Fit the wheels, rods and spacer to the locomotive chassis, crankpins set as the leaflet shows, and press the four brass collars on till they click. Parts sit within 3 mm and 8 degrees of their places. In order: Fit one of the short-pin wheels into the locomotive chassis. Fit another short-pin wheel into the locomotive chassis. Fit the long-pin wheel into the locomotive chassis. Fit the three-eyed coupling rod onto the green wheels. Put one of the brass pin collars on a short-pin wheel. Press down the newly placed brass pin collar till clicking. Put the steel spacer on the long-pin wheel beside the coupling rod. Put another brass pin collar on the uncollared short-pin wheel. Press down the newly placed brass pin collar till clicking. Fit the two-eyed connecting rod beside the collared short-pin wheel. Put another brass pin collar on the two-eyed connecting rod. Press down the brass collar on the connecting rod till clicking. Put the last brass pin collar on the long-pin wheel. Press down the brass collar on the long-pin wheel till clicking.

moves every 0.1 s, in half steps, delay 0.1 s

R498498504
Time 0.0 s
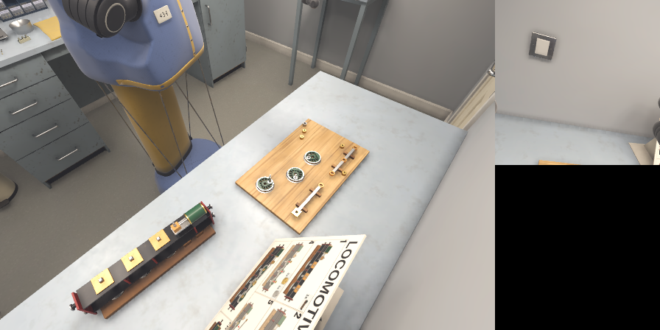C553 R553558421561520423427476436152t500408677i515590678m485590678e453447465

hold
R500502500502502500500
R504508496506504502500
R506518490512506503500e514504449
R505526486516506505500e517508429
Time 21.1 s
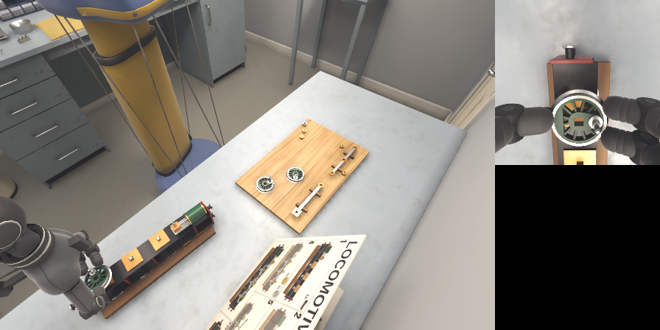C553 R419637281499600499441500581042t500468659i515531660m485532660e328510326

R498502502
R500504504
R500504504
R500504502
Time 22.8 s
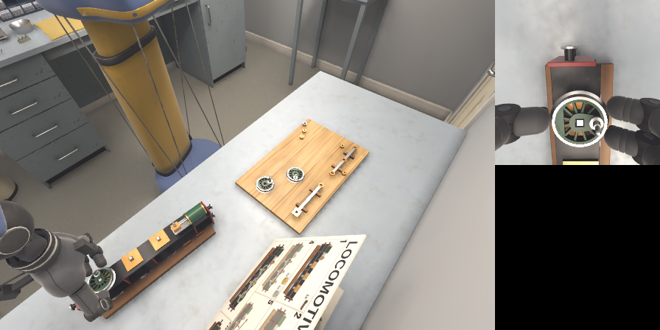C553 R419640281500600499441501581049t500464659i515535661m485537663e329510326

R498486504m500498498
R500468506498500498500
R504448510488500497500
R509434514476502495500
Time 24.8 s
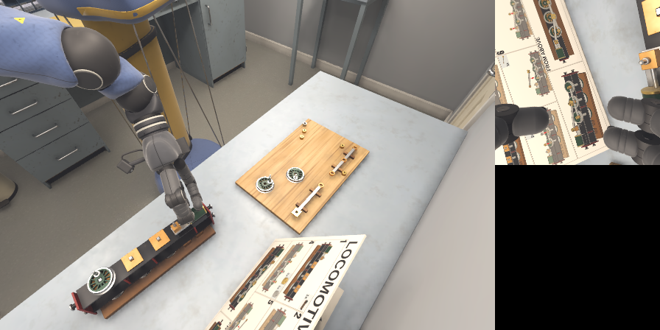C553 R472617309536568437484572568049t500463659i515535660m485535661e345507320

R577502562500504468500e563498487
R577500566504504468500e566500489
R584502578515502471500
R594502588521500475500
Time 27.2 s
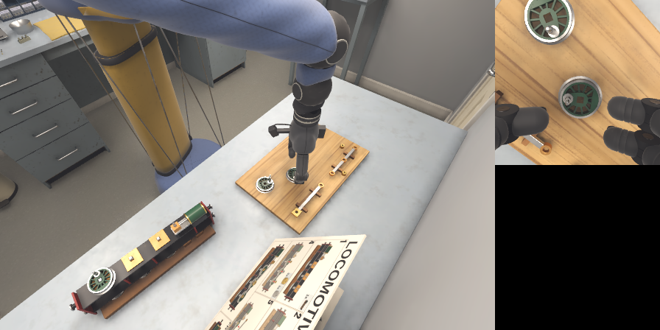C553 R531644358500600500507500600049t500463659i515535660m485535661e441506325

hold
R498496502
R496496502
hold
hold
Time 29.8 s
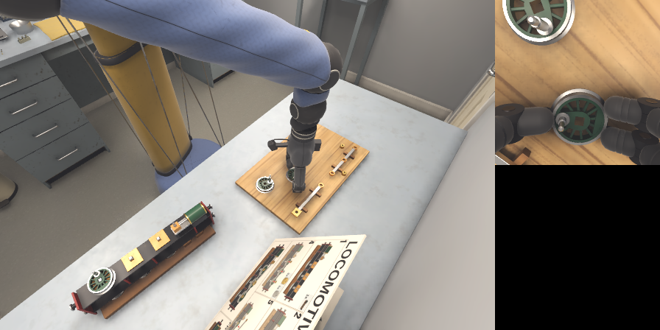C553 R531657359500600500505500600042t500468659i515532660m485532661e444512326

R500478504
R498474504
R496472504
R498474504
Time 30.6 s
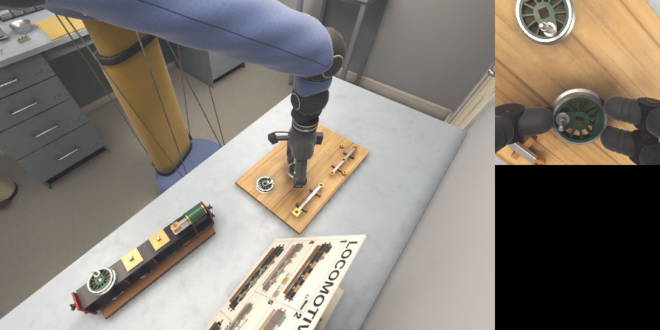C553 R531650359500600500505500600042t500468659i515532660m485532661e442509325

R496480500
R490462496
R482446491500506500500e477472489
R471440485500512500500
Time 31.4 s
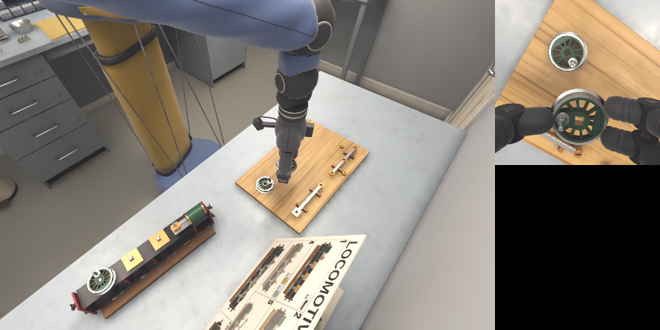C553 R520633351501600499527500596042t500468660i515532660m485532661e428502320

R427478445502556500500
R431484447500556500500
R432488449500558502500e427498487
R436488453500558502500e431494489
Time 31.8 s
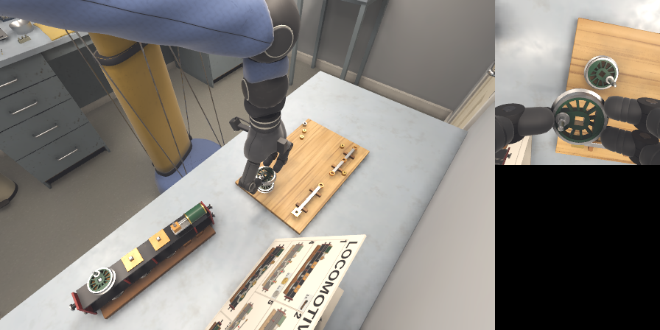C553 R505630338501600499564500577042t500468660i515532660m485532661e409502316

R438486455500556500500
R438488455500556500500
R438488455500558502500
R440488455500558502500
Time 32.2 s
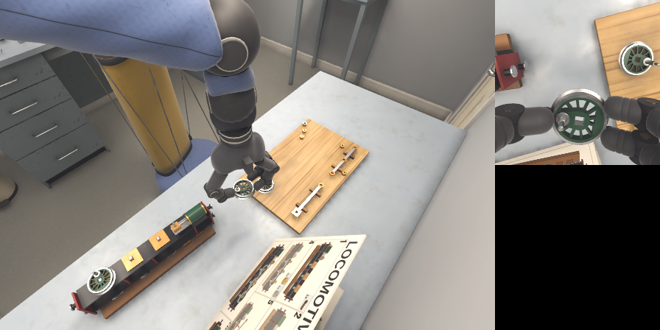C553 R492628328501600499590500543042t500468660i515532660m485532661e393502314

R442488455500556500500
R440488455500556500500
R436488453500556502500e438500503
R434486453500558502500e438498503
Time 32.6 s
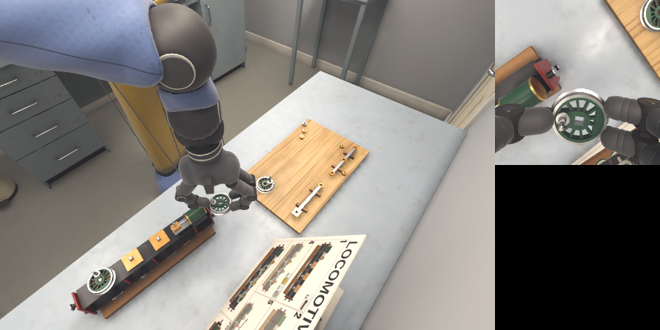C553 R479626318500600500600500502042t500468660i515532660m485532661e378503314

R430486453500558500500e432504509
R426486453500556500500
R416486460500554500500
R410490468500554502500
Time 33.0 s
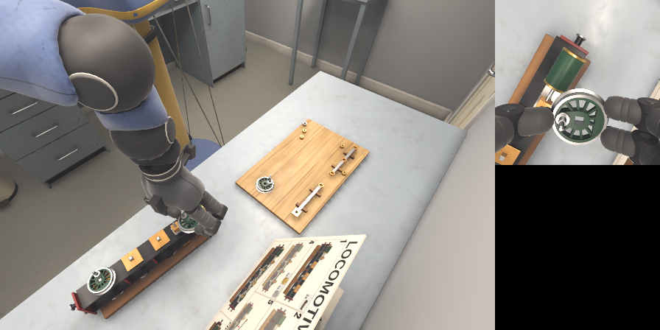C553 R464624307500600500592500460042t500468660i515532660m485532661e363504316

R415506488500546502500
R428524505500536500500
R450542508500522500500
R472546503500512502500
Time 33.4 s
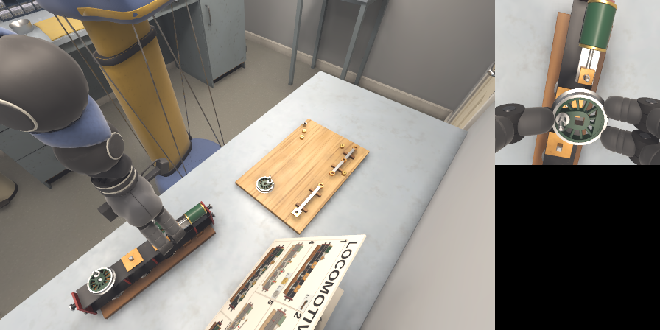C553 R447627305500600500575500433042t500468660i515532660m485532661e347506319

R488540501
R496528498498500500500
R496514500
hold
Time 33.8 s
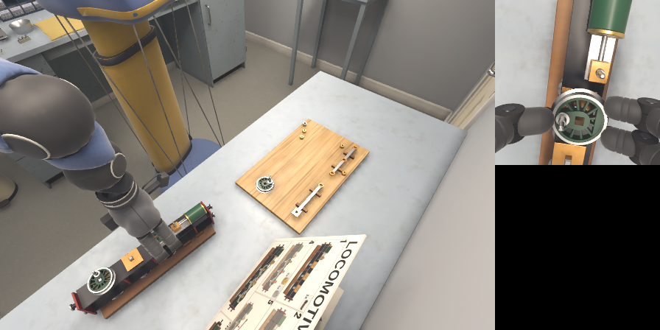C553 R445636304499600500573501431042t500468660i515532660m485532661e346507319

hold
hold
hold
hold
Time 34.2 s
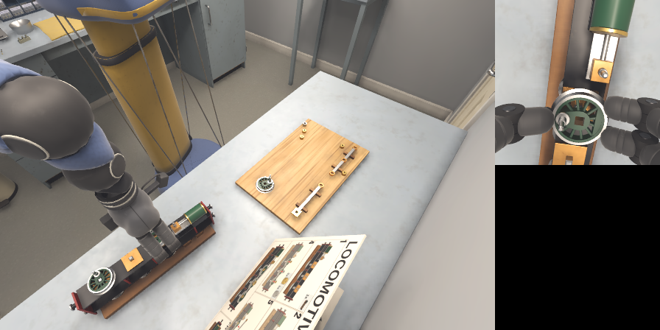C553 R444636304499600500573500431042t500468660i515532660m485532661e346507319

R500496504
hold
hold
hold
R498498506500500498500
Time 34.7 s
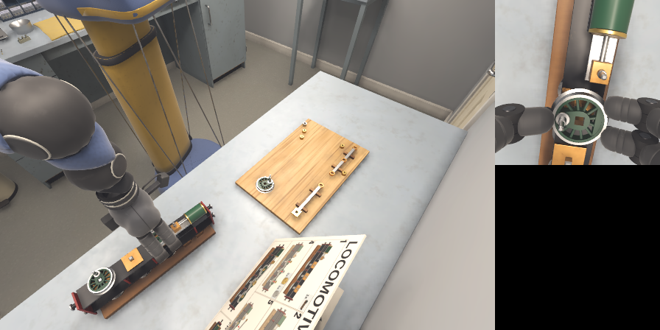C553 R445636304499600500573501431042t500468660i515532660m485532661e346507319

R498502508
R498506506
R500506504
R498504502
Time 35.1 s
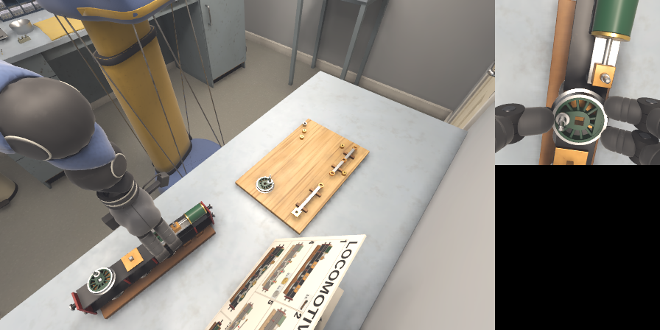C553 R445637305500600500573500431042t500468660i515532660m485532661e346507320

R498502504
R498504504
R500506504
R500506502
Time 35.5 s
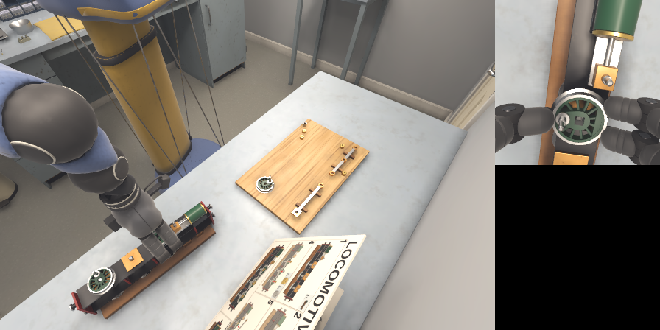C553 R445639305500600500573500431042t500468660i515532660m485532661e347507319

R500506504
R500502504
hold
hold
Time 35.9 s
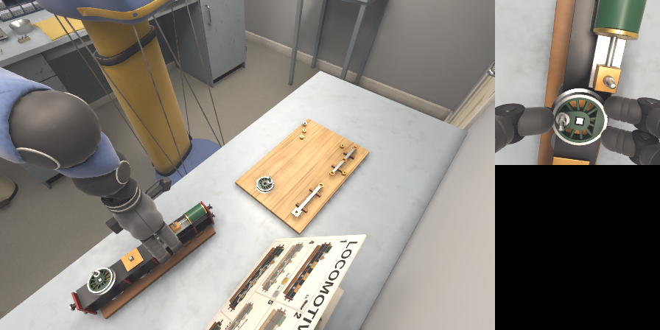C553 R444641305500600500573500431042t500468659i515532660m485532661e347508319

Rt500511495i500491497m500491497
Rt500499500i500499500m500499500
Rt500498500i500502500m500501500
Rt500497500i500503500m500503500
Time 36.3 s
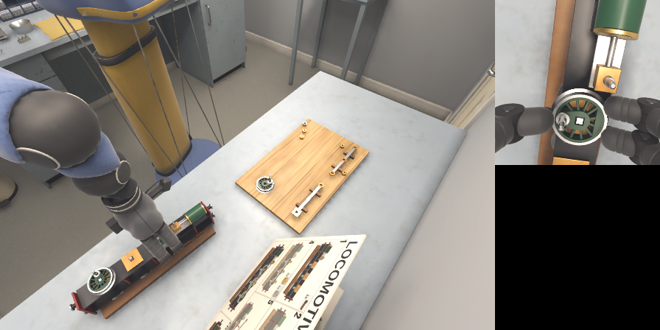C553 R445641305500600500573500431043t500467659i515532660m485532661e347508319

Rt500497500i500504502m500504502
Ri500502501
Rt500498500i500501500m500501500
Ri500500499m500499499
R498488504
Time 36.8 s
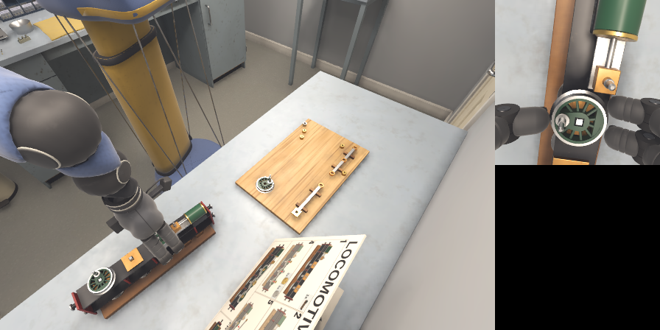C553 R445640305500600500573500431050t500463659i515535661m485536662e347508319

R500472504498500498500
R500452506492500496500
R500436508482498493500
R501426514467492490500t500501500
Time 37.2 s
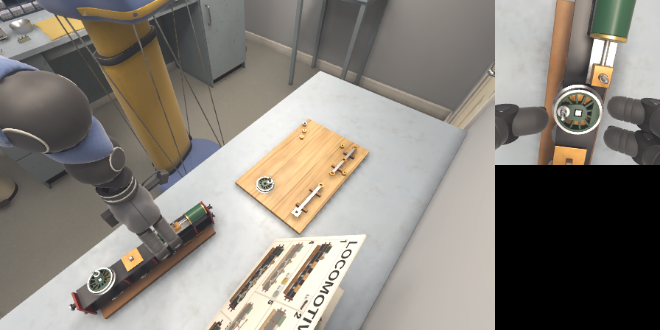C553 R445634305502600496573495432050t500463659i515535661m485535661e344507320

R501422516451488486500
R507422520443486483500
R511426525441484481500e445510525
R520432535439482483500e465510516
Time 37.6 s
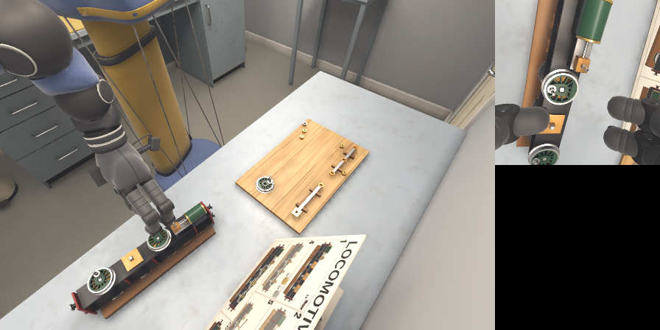C553 R447617307515591462576465446049t500464659i515535661m485535661e332507325

R530442547439482483500
R549452568445476485500
R560476589462472494500
R577492596476468503500
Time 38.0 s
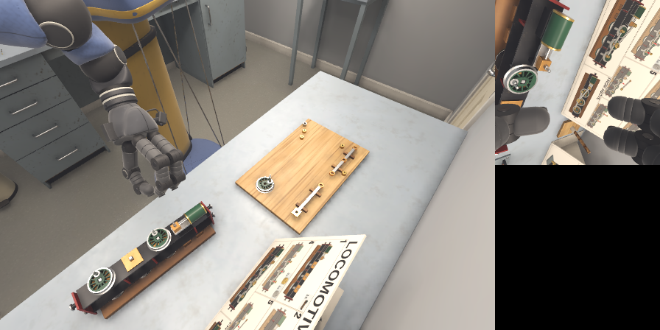C553 R455606317533568435577441477049t500464659i515535661m485535661e331508325

R589504596486464509500
R596508590490464510500
R600506579492464510500
R607508569492464510500e589498482
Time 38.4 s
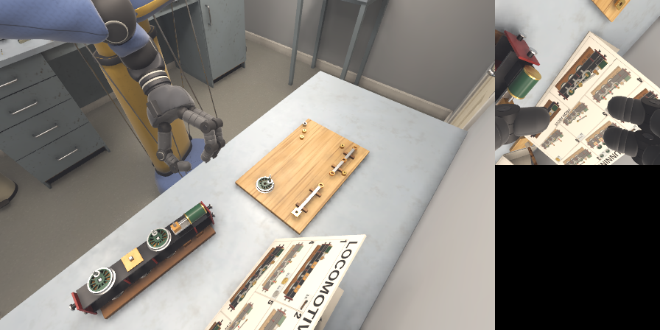C553 R474608335546564438583444504049t500464659i515535661m485535661e352508318

R611510561495466512500e595498485
R611516551503468518500e602494489
R590532540517472529500e594482494
R567542527528478539500
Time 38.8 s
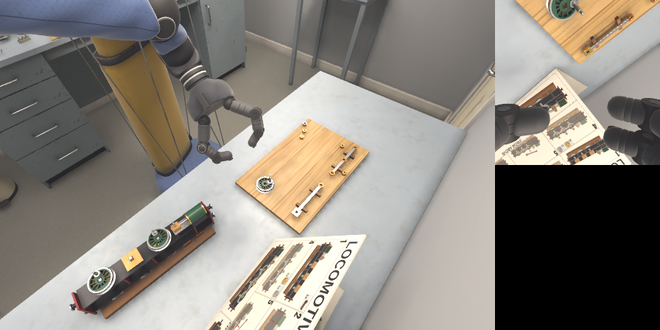C553 R497613346551569449586454524049t500464659i515535661m485535661e377507314

R547550518534482546500
R533560512536484550500
R522566507538484550500
R516568503538486548500
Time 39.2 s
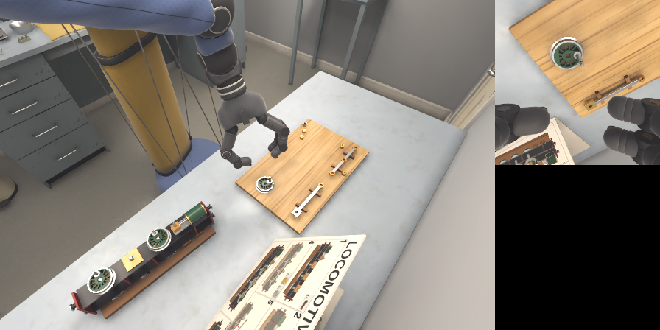C553 R506626350529592474593479529049t500464659i515535661m485535661e396504314

R512566501534490540500e579508510
R508558502525496531500
R504546502517498519500
R500534504508500510500
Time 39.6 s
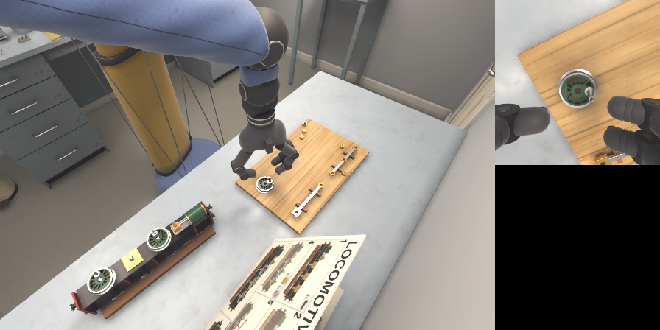C553 R508640350503600497595498532049t500464659i515535661m485535661e413505316

R496516502504500504500
hold
hold
hold
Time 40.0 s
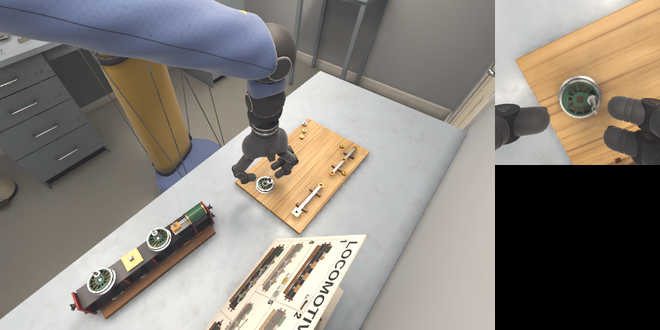C553 R507644350500600500595500532049t500464659i515535661m485535661e416508317

R502512504498496500500
R502528506498494500500
R500536506500494500500
R498534504500496500500
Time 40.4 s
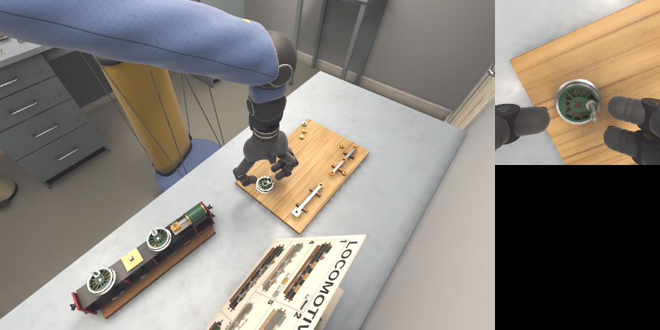C553 R508648351500600499594500535049t500464659i515535661m485535661e418509317

R498530502
R498526502e510512504
R498518502
R500510504
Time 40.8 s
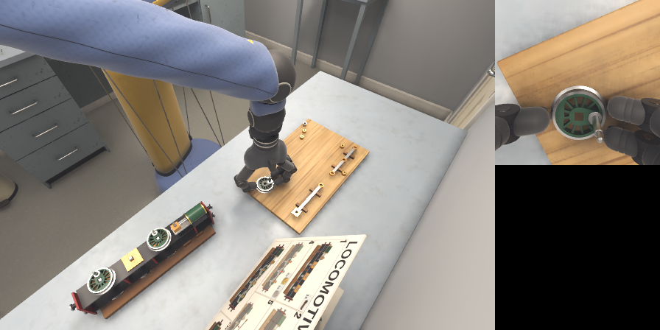C553 R508655351500600500593500536049t500464659i515535661m485535661e420513318

R500504504
hold
Rt500503499i500495499m500496499
Rt500504499
hold
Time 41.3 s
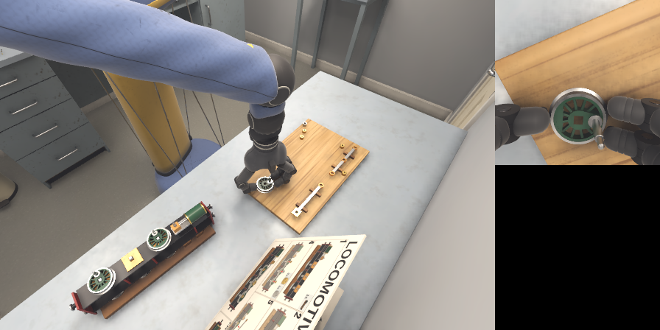C553 R508656351500600500593500536047t500465659i515534661m485534661e421513318

Ri500499500m500499500
Rt500509497i500495498m500494498
Rt500516494i500489496m500488496
Rt500521490i500484493m500484493
R498490504m500483493
R498484504i500483493
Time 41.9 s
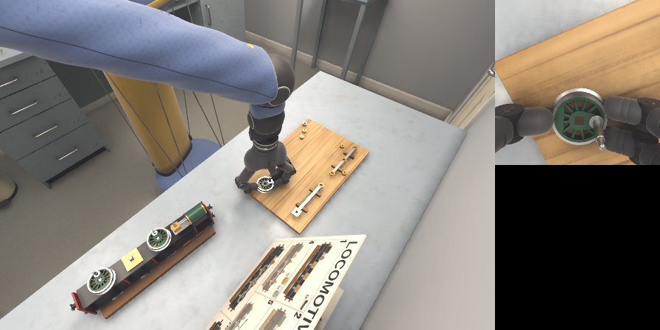C553 R508656351500600500593500536042t500468659i515532660m485532660e421513318

R500478502
R500476502
R498472502
R498474502
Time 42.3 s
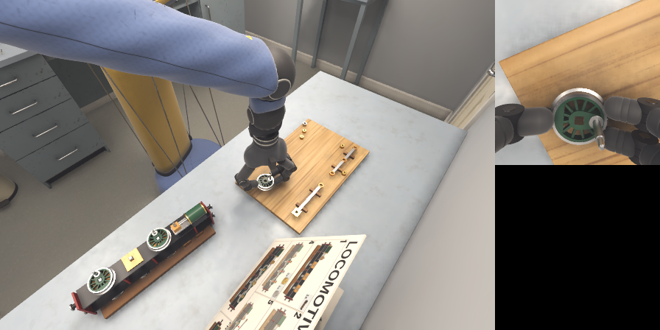C553 R508653351500600500593500536042t500468659i515532660m485532660e420512318

R498482502
hold
hold
hold
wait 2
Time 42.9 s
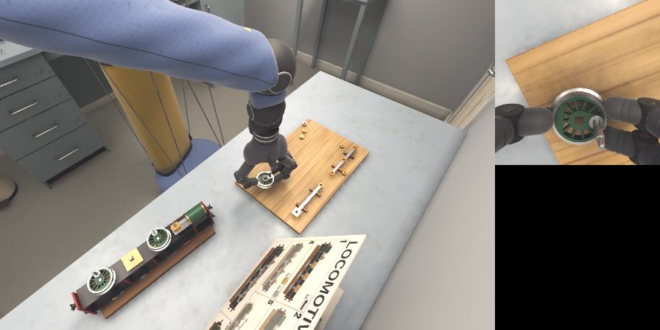C553 R508650351500600500593500536042t500468659i515532660m485532660e419511318

hold
R498496504
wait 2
R498496502
R498492502
R494478500
R488462499500498500500
R478446495500494500500e468474492
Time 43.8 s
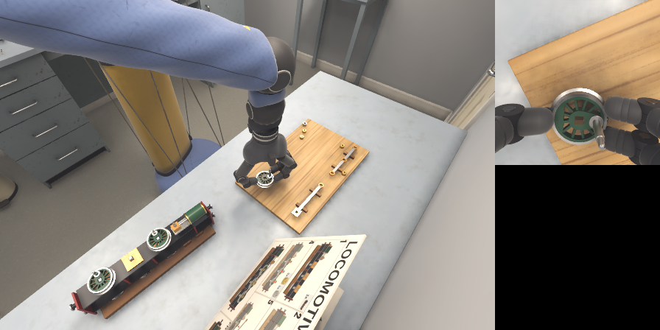C553 R507649351500600500593500536042t500468659i515532660m485532660e418510317

R468438492500486500500e459468490
R445436487500472500500e433470487
R427440483500462500500
R411454480500452500500
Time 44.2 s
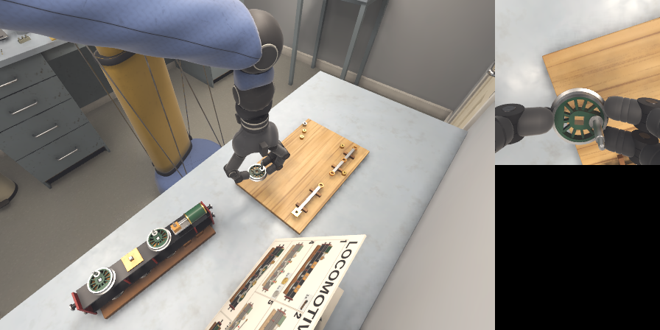C553 R500637348501600500589500546042t500468659i515532660m485532660e407504315

R403468479498444502500
R403478477498442502500
R407484478498442502500
R413486474500440500500
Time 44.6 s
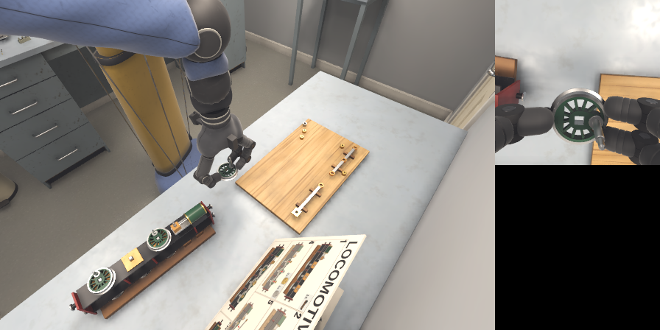C553 R480630343501600499564500577042t500468659i515532660m485532660e384502314

R416486468500440500500e400502511
R422488460498440502500
R428486453498440500500
R433486445498442500500
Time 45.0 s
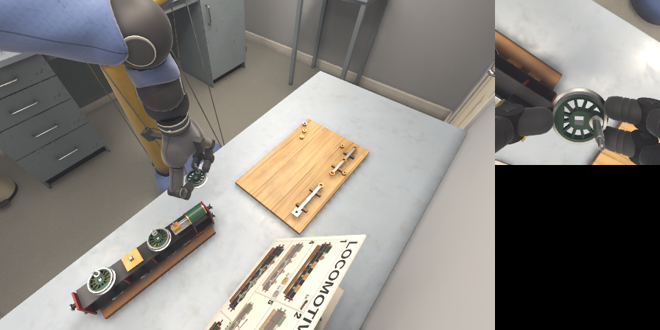C553 R462627336501600500524500597042t500468659i515532660m485532660e363502316

R435486437498442500500
R443486429498440502500
R446486422498440502500
R448488416498442500500
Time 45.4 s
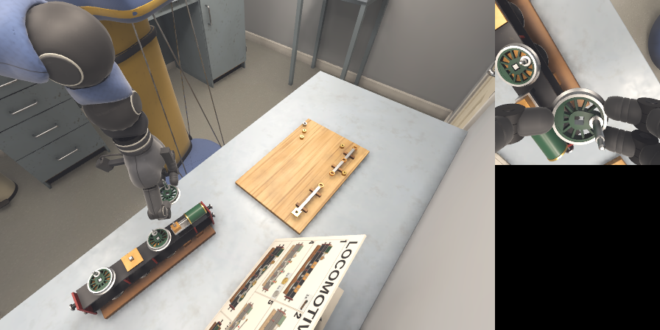C553 R449625322501600500480500598042t500468659i515532660m485532660e345505320

R448494412498446500500e453514516
R450504416498452500500e467512512
R454518426498462500500e480508509
R465530444498476500500e492502504
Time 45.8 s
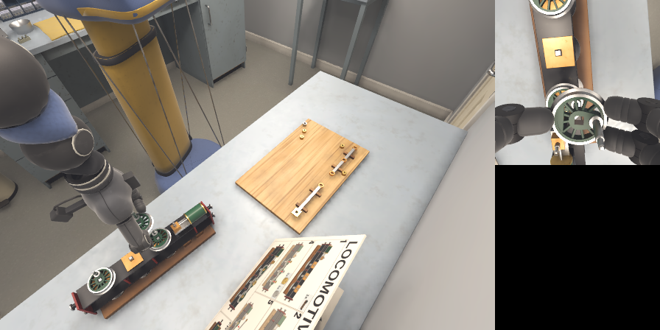C553 R438625303501600501443500582042t500468659i515532660m485532660e335507323

R476538463498486500500e502504500
R485536483
R492528494
R496512498
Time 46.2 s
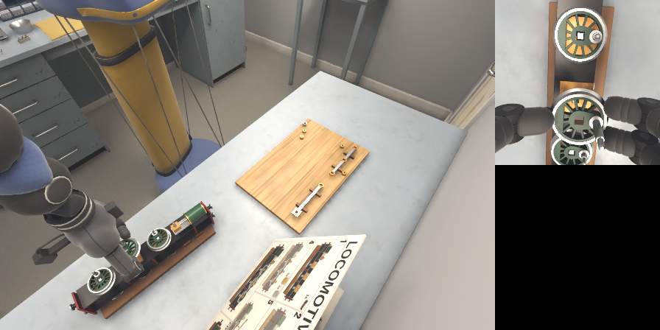C553 R432633294501600502433499575042t500468659i515532660m485532660e335508323

hold
hold
hold
R500496504
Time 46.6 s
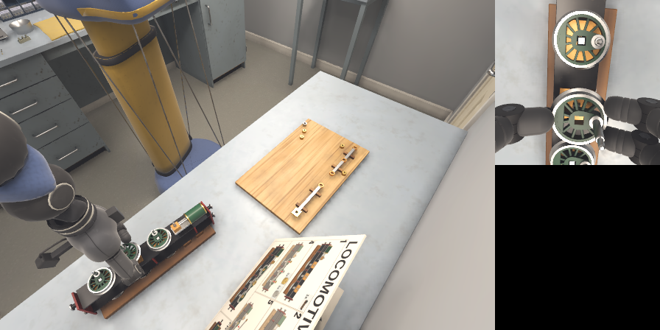C553 R432635293501600501434500575042t500468659i515532660m485532660e335508323

hold
R500496504
hold
R500494504
hold
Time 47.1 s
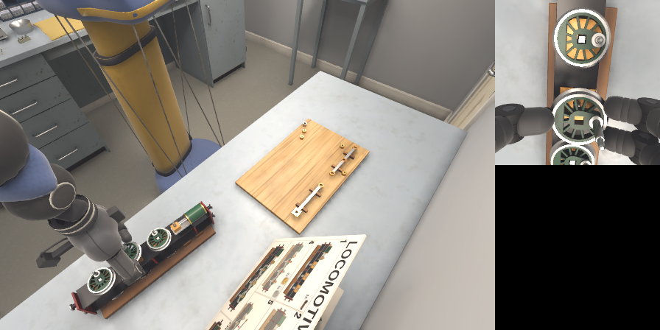C553 R432635294501600501434500575042t500468659i515532660m485532660e335508323

hold
hold
R498502500
R498508496498500500500
R498510498
